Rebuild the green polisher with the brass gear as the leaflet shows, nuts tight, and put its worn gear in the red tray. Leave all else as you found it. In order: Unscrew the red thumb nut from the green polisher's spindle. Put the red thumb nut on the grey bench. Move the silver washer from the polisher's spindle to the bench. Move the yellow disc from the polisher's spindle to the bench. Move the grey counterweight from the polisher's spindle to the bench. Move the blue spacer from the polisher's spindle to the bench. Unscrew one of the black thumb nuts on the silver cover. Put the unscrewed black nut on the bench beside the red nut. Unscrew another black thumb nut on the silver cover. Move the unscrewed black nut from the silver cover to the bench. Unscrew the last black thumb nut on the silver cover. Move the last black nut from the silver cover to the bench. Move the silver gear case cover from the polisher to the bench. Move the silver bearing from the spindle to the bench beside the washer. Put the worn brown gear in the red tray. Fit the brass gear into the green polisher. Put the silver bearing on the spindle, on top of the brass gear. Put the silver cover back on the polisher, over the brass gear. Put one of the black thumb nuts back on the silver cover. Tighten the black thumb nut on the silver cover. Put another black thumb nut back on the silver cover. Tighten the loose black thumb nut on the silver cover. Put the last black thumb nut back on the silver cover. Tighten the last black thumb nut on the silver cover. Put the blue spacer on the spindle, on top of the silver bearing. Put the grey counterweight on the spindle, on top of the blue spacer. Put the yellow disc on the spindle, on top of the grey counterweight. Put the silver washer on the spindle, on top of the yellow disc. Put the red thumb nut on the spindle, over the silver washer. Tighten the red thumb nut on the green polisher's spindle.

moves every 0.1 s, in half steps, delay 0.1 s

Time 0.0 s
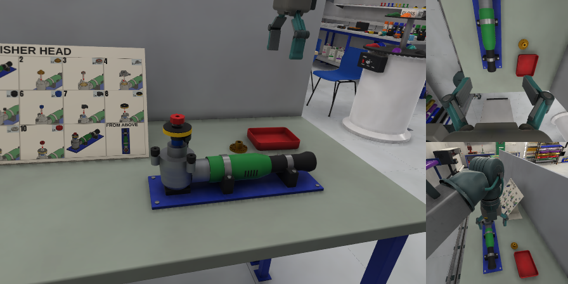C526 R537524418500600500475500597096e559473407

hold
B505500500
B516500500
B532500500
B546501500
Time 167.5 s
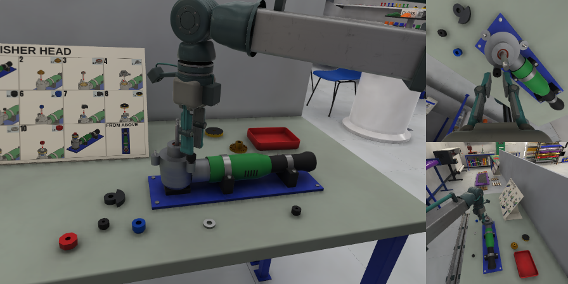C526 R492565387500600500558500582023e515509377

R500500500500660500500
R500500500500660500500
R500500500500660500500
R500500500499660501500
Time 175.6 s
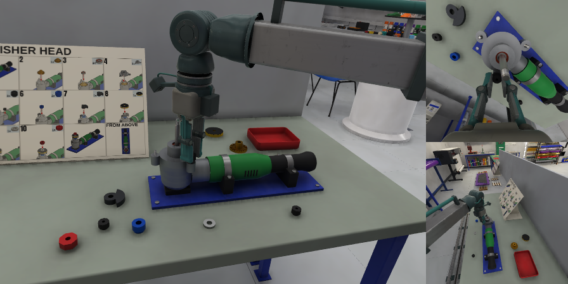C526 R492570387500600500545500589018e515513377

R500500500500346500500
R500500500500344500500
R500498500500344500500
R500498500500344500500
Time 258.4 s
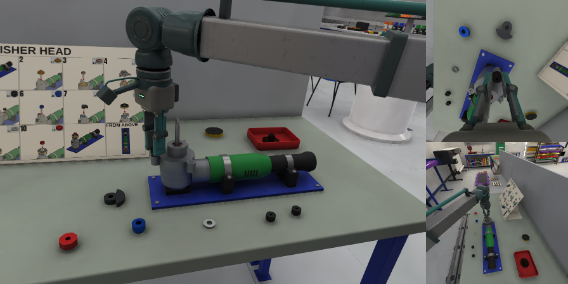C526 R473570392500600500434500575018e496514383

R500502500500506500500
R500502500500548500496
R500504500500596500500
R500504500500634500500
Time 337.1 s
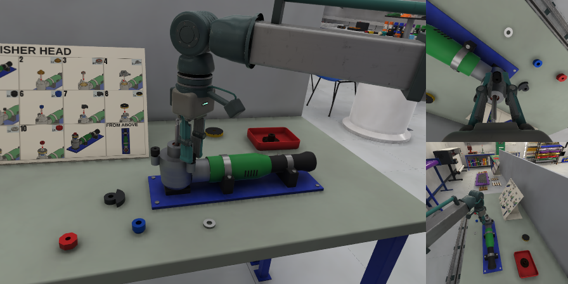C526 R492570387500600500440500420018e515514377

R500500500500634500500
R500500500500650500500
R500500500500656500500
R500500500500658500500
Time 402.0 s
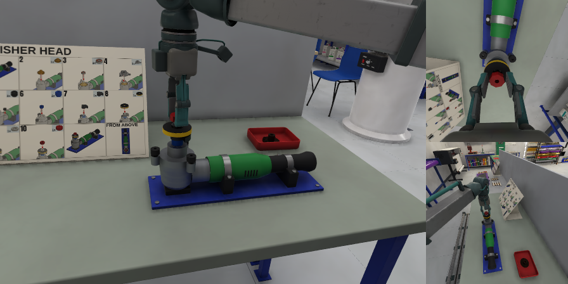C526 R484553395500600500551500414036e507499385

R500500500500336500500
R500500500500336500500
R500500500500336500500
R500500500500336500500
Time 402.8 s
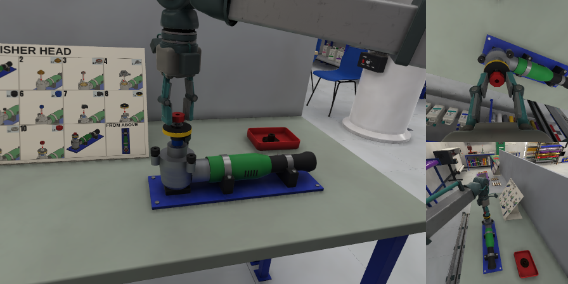C526 R484553395500600500573500569036e507499385

R500498500501336499500
R500500500500336500500
R500500500500336500500
R500500500500336500500
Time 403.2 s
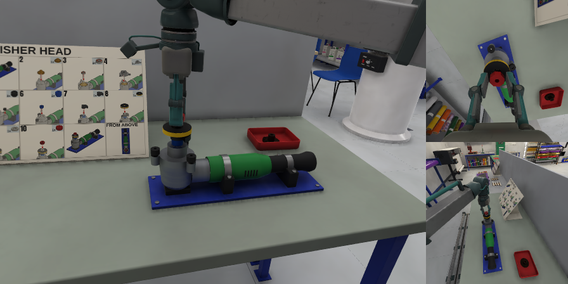C526 R484553395500600500492500600036e507499385

R500500500500336500500
R500500500500336500500
R500500500500336500500
R500500500500336500500
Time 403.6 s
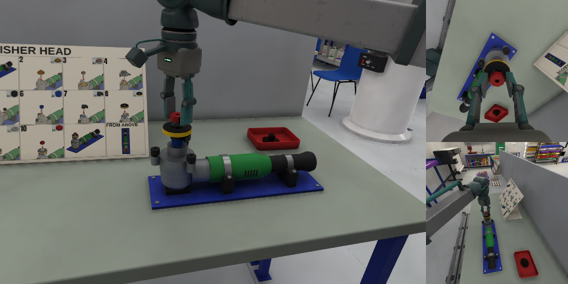C526 R484553395500600500417500556036e507499385

R500498500500336500500
R500498500500342500500
R500498500500374500500
R500500500500410500488
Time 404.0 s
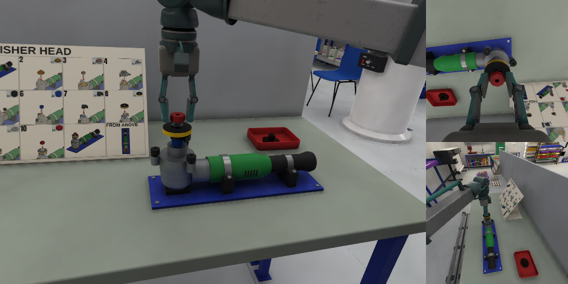C526 R484553395500600500404500471036e507498385

R500500500500450500500
hold
hold
hold
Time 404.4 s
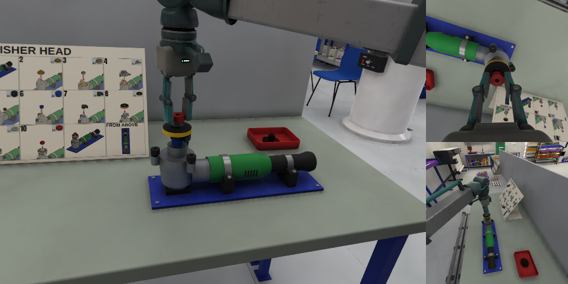C526 R484553395500600500417500444028e506498385

hold
hold
R500500500500500500496
hold
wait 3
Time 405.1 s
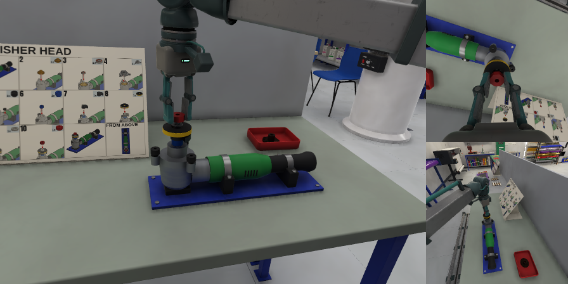C526 R484553395500600500417500444027e506498385

hold
R500500500500550500500
R500500500500600500500
R500500500500642500500
R500500500500656500500
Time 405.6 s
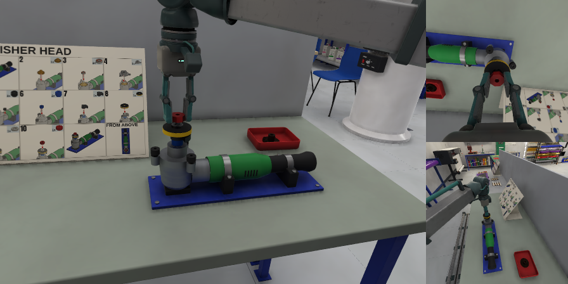C526 R484553395500600500404500471027e507498385

R500500500500662500500
R500500500500662500500
R500500500500664500500
R500500500500664500500
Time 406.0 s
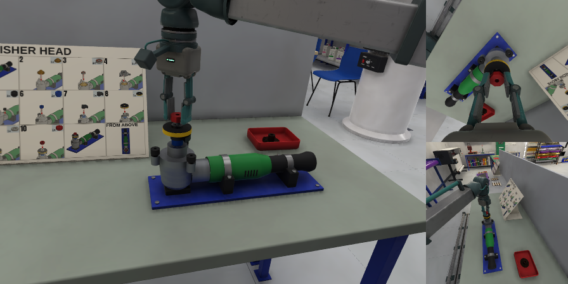C526 R484553395500600500416500555027e507498385

R500500500500664500500
R500500500500664500500
R500500500500664500500
R500500500500664500500
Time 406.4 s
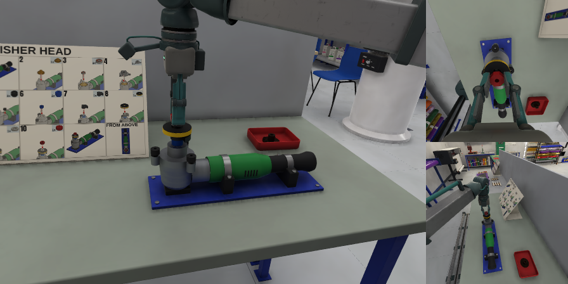C526 R484553395500600500491500600027e507498385

R500500500500664500500
R500500500500664500500
R500500500500664500500
R500500500500664500500
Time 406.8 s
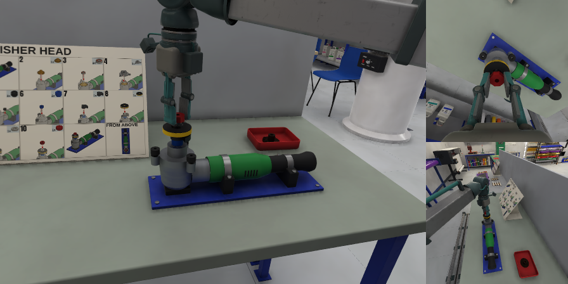C526 R484553395500600500572500570027e507498385

R500500500500664500500
R500500500500664500500
R500500500500664500500
R500500500500664500500
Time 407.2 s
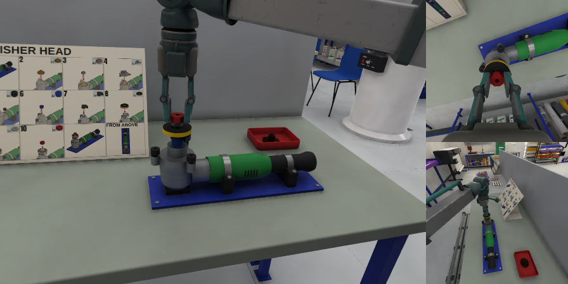C526 R484553395500600500599500487027e507498385

R500500500500664500500
R500500500500664500500
R500500500500664500500
R500500500500658500500
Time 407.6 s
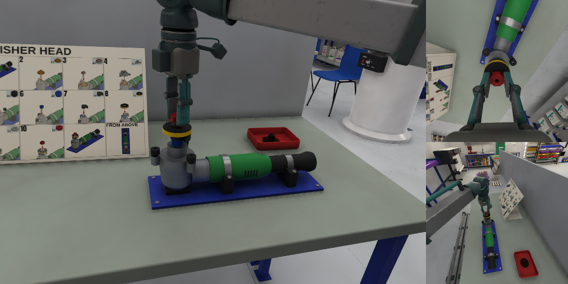C526 R484553395500600500552500415027e506499385

R500500500500626500500
R500500500500586500510
R500500500501548501509
hold
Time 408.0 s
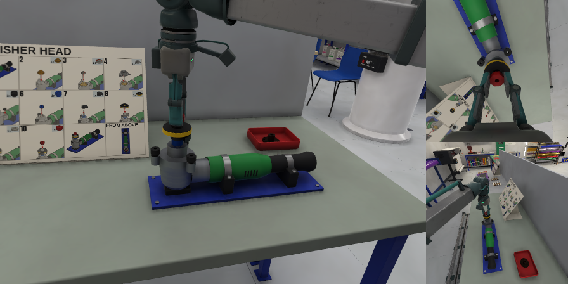C526 R484553395500600500488500401029e506499385

hold
hold
hold
hold
R500500500499452499500
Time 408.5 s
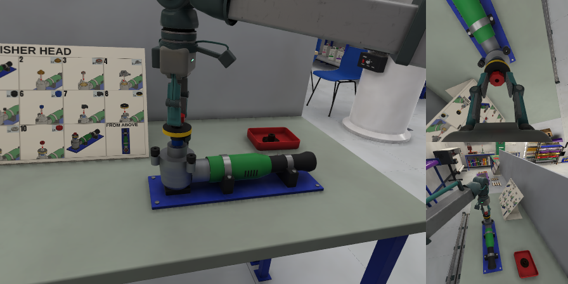C526 R484553395500600501482501402036e507499385

R500500500499404499500
R500500500499366499500
R500500500500350500500
R500500500500346500500
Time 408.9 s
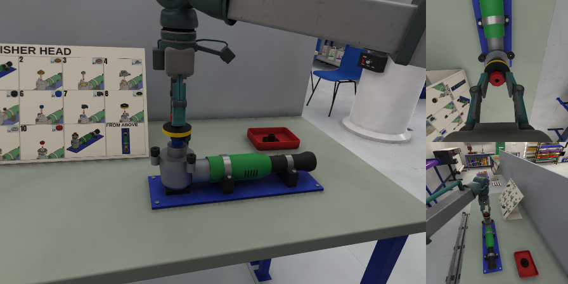C526 R484553395500600500530500405036e506499385

R500500500500344500500
R500500500500344500500
R500500500500344500500
R500500500500344500500
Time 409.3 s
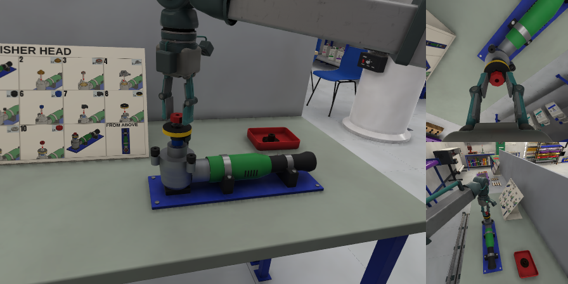C526 R484553395500600500595500470036e507499385

R500500500500344500500
R500500500500344500500
R500500500500344500500
R500500500500344500500
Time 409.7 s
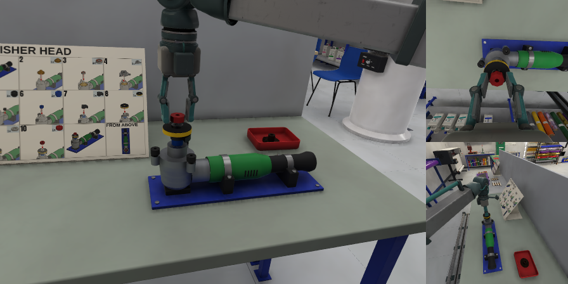C526 R484553395500600500590500543036e507499385

R500500500501344499500
R500502500501344499500
R500502500501344499500
R500500500500344500500
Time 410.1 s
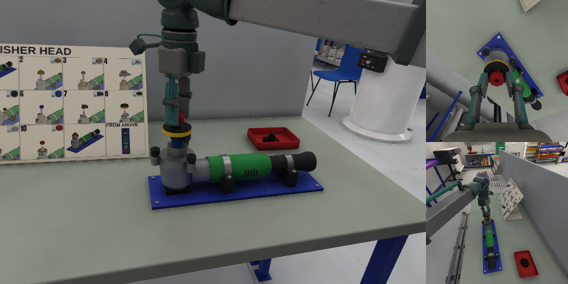C526 R484553395500600500517500599036e507499385

R500500500500344500500
R500500500500344500500
R500500500501344499500
R500500500501344499500
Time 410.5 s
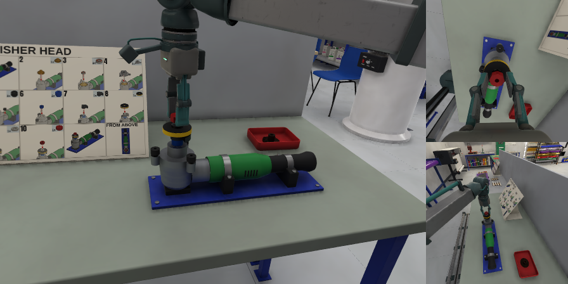C526 R484553395500600500445500584036e507499385

R500500500501344499500
R500500500500344500500
R500500500500344500500
R500500500500344500500
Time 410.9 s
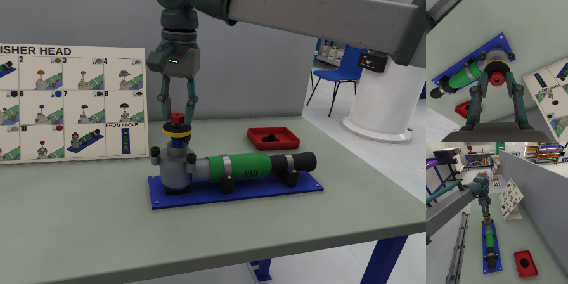C526 R484553395500600500401500513036e507499385

R500500500500350500500
R500500500500386500500
R500500500500428500488
hold
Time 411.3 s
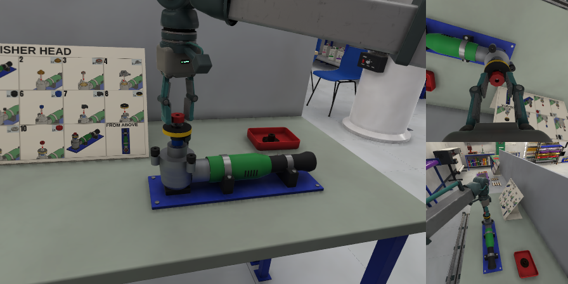C526 R484553395500600500421500439036e507499385

hold
hold
hold
hold
R500500500500548500496
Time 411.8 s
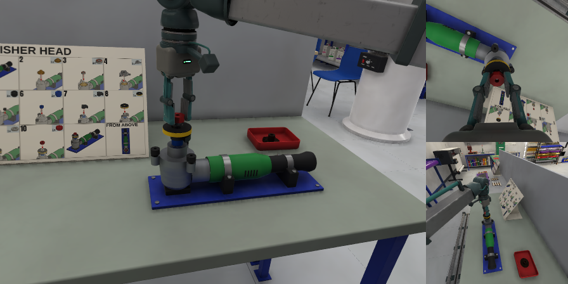C526 R484553395500600500424500435027e507499385

R500500500500596500500
R500500500500634500500
R500500500500650500500
R500500500500654500500
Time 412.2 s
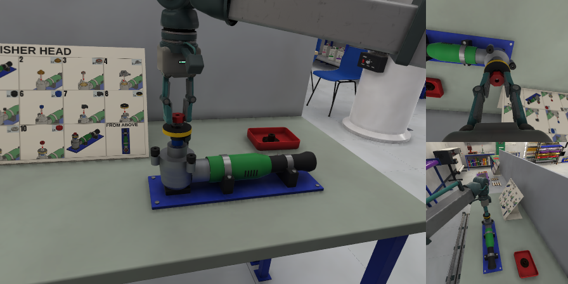C526 R484553395500600500405500468027e507499385

R500500500500656500500
R500500500500656500500
R500500500500656500500
R500500500500656500500
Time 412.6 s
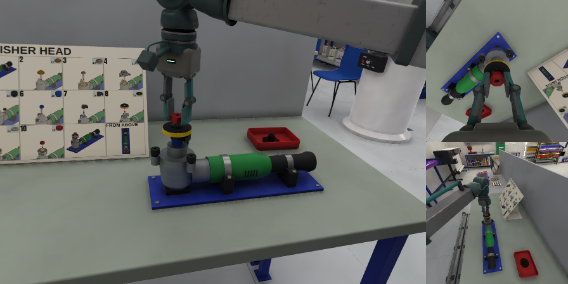C526 R484553395500600500413500550027e507499385

R500500500500656500500
R500500500500658500500
R500500500500658500500
R500500500500658500500
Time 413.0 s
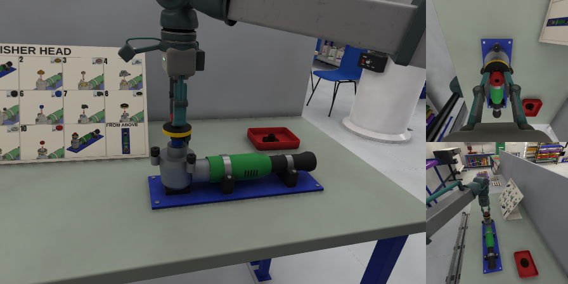C526 R484553395500600500481500598027e506499385

R500500500500656500500
R500500500501656501500
R500500500501656501500
R500500500501656501500
